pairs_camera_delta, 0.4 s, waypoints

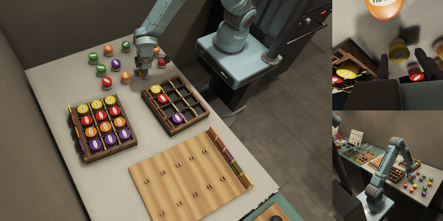R -94 -167 1066, -9 54 84, -30 -82 49, 55. Base. Camera 861, 9 -54 -84

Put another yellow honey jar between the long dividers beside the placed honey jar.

position x=+0 y=+0 z=+2 grip=-21 | base forward=+0 left=+0 turn_left=+0.0
